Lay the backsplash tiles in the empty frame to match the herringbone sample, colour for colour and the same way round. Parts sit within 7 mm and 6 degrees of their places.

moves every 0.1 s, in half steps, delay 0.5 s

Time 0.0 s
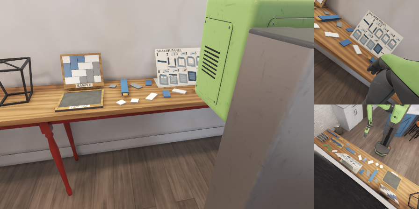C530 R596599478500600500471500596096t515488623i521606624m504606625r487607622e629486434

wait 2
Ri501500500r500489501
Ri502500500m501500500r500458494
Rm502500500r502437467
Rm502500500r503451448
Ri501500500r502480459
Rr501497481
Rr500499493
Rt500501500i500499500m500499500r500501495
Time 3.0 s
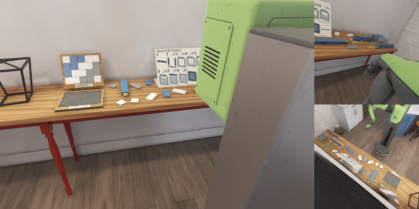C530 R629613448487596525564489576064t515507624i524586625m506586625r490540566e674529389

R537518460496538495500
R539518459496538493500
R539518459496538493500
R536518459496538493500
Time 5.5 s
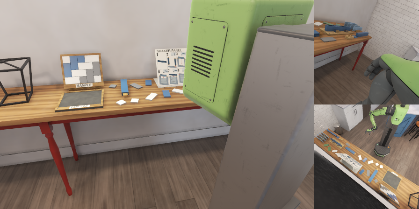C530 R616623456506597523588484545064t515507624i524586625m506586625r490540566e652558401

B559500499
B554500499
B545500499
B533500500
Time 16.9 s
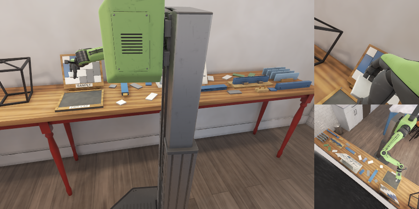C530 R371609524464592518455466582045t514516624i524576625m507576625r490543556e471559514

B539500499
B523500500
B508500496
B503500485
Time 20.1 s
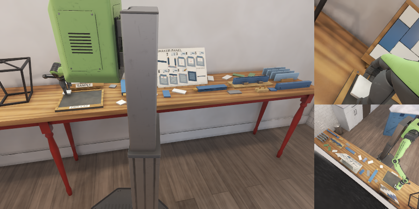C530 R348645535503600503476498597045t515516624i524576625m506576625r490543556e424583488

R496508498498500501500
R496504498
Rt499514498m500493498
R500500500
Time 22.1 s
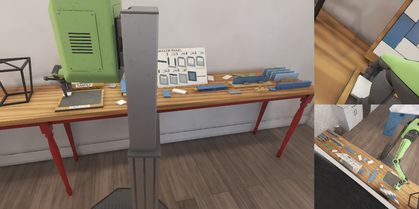C530 R348650535501600501475500597046t514515624i524577625m506577625r490543556e422583487

R500494497507482518500t501499500r500499505
R499496496506482519500r500499505
R497498497506482519500t501500500r500499505
R497498497504482517500r500499505
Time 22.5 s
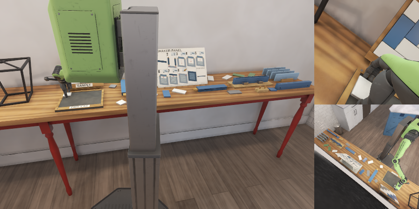C530 R347649535496600503471496596053t513512624i524580625m506580625r490543556e426584488

R498498504r500498504
R498498513501500504500
R496500517498506501500
R496500517500506500500
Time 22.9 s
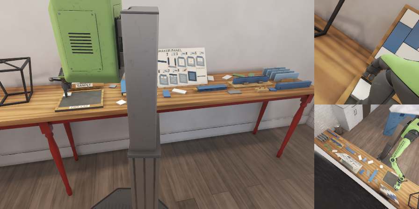C530 R346648534482598506460487591056t514511624i524582625m506582625r490542562e435584491

hold
R500498506500502500500
R501492502499510493500
R503482500497518487500
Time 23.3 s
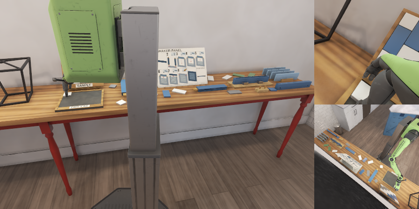C530 R346648536477597506458484589056t515511624i524582625m506582625r490540566e436583492

R503478497497522484500
R505478496496520485500
R503486497498514491500
hold
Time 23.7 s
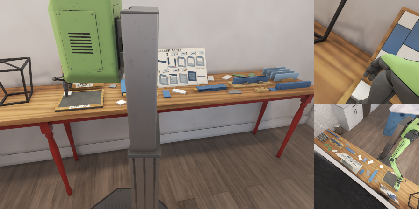C530 R346648538479598507461485591056t515511624i524582625m506582625r490540566e434583492

R502500499
hold
R500496500501498502500t500496500i500505500m500504500
R500476500506490508500
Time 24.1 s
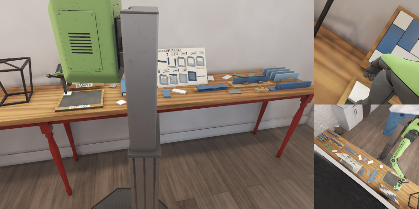C530 R347644537489599507473491596056t515511624i524582625m506582625r490540566e429582491

R503456500513482512500
R504448499514478514500
R504448499514476514500m500501500
R503450497513474512500
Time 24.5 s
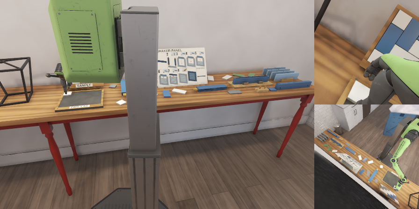C530 R347643537489599507473490596058t515510624i524583625m506583625r490540566e430582491

R500452497512474511500
R500454497511472509500
R503458497511474507500
R503474497505484503500
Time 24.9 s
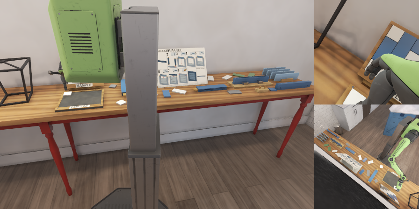C530 R347633538478597514460478589064t515507624i524586625m506586625r490540566e440578498

R500490497501494502500
R499500498
hold
hold
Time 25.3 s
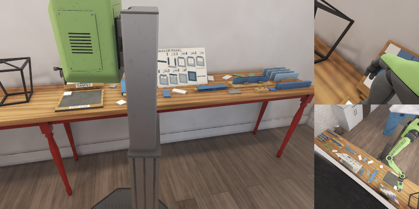C530 R347623538468593517446468578064t515507624i524586625m506586625r490540566e448568507

B494500500
B482500500
B469500500
B458500501
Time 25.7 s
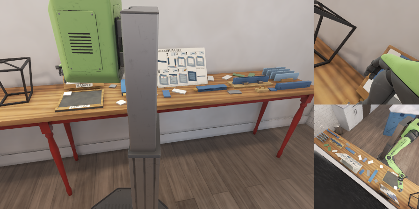C530 R347622537467593517444467576064t515507624i524586625m506586625r490540566e449566508

B449500501
B441500501
B436500501
B434500501
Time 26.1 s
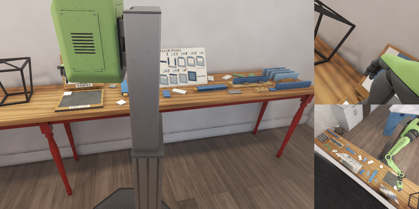C530 R353622538468593517444467576064t515507624i524586625m506586625r490540566e456566508

B435500500
B439500500
B445500500
B454500500
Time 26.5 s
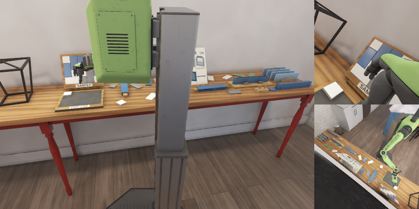C530 R378622538467593517444467576064t515507624i524586625m506586625r490540566e480566509

B464500500
B475500500
B487500500
hold
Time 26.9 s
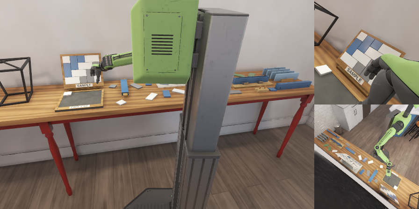C530 R405622539467593517444467576064t515507624i524586625m506586625r490540566e506566510

hold
hold
hold
hold
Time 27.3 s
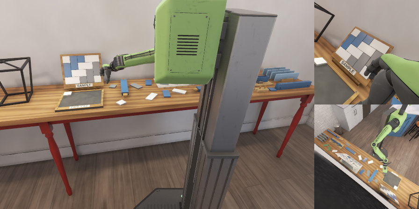C530 R417621539467593517444467576064t515507624i524586625m506586625r490540566e518566510

hold
hold
hold
hold
